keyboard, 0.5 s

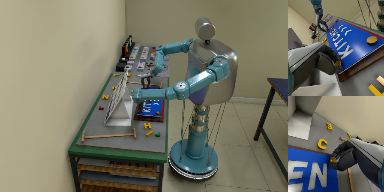R 35 919 1762, -3 100 1, -81 -3 59, 21, tips 14 27 125, 24 63 125, 6 63 126. L -6 919 1372, 0 100 4, -5 4 -100, 21, tips 16 -29 124, 24 -64 125, 6 -65 125. Base. Camera 1820, 1 50 86, 100 -2 0

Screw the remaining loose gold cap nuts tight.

R> a1 q36 z14 thumb 0 -10 1 index 0 9 0 middle 0 10 1 L> f1 q33 z13 thumb 0 10 1 index 0 -7 0 middle 0 -7 0
